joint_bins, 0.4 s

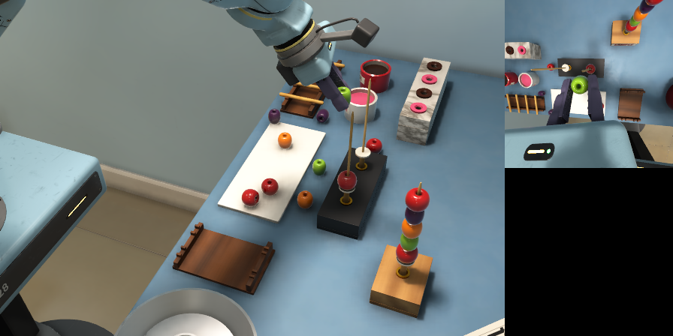R joints -1 41 52 105 -96 52 -105, 558 315 248, 54 11 -83, 20 -98 0, 23. Torso joints 531. Camera 739 -334 740, -33 66 -68, 91 40 -5

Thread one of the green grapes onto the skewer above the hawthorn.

125 137 124 121 122 128 128 80 128
